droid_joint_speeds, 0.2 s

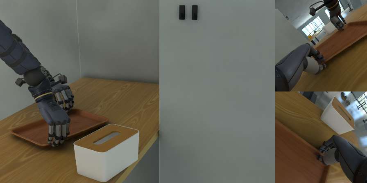R joints 10 93 -62 106 31 -48 116, 310 -578 768, -9 7 -99, 45 -89 -10, 4, tips 15 36 124, 21 55 125, 4 54 125, -13 57 122, -27 53 109. L joints 41 -9 -92 67 -3 -17 50, 388 -322 771, 17 -46 -87, -31 81 -49, 6, tips 15 -34 124, 21 -54 126, 4 -54 125, -13 -52 122, -28 -52 109. Torso joints 714. Camera 66 -1748 1291, 39 87 -30, 91 -41 -2

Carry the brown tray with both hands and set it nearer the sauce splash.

[0.02, 0.16, 0.02, 0.15, 0.09, -0.01, -0.01, 1.00, 0.006, 0.052, -0.041, 0.000, -0.033, -0.017, 0.005, -0.016, -0.011, 0.003, -0.016, -0.009, 0.000, 0.000, 0.000, 0.12, 0.05, -0.03, 0.21, 0.13, -0.16, 0.00, 1.00, 0.016, -0.142, -0.079, -0.009, 0.071, -0.042, 0.005, 0.038, -0.023, 0.005, 0.010, -0.008, 0.000, 0.000, 0.000, 0.001]
